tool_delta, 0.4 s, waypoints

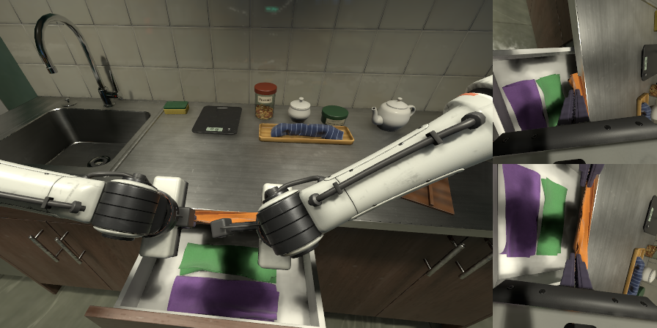R 44 432 295, -2 84 55, 7 -55 83, 3. L -131 433 310, 5 84 54, 7 -54 84, 3. Base. Head 5 40. Camera 1359, 0 64 77, 100 0 0

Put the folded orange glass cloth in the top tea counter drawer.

R495488565497492500501 L501487565496500500501 E500500
